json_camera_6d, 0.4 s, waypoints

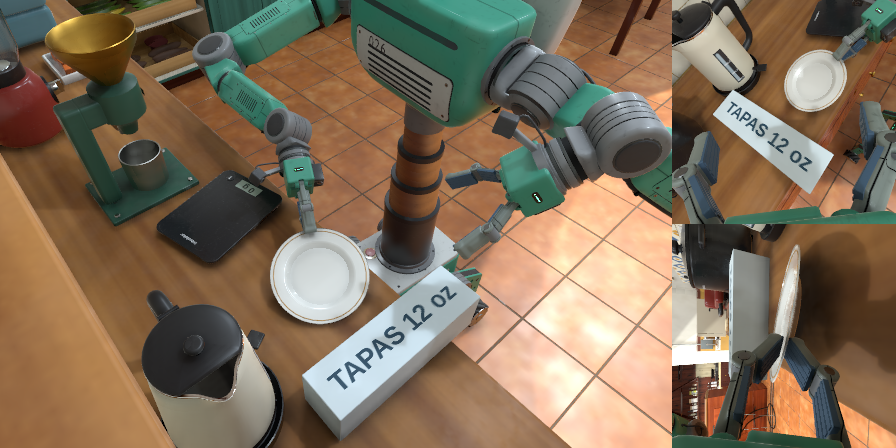R -49 10 888, 22 92 -32, -9 34 94, 6. L 157 -12 640, -77 41 49, 9 -69 72, 116. Camera 731, -1 -67 -74
{"right": {"position": [-0.049, 0.010, 0.888], "rotation": [-0.972, 0.177, -0.155, -0.088, 0.341, 0.936], "gripper": 0.006}, "left": {"position": [0.157, -0.012, 0.640], "rotation": [-0.627, -0.601, -0.495, 0.090, -0.688, 0.720], "gripper": 0.116}}

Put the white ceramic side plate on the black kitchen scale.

{"right": {"position": [-0.110, -0.066, 0.909], "rotation": [-0.999, -0.031, 0.033, 0.011, 0.528, 0.849], "gripper": 0.000}, "left": {"position": [0.157, -0.012, 0.640], "rotation": [-0.628, -0.601, -0.494, 0.090, -0.687, 0.721], "gripper": 0.116}}
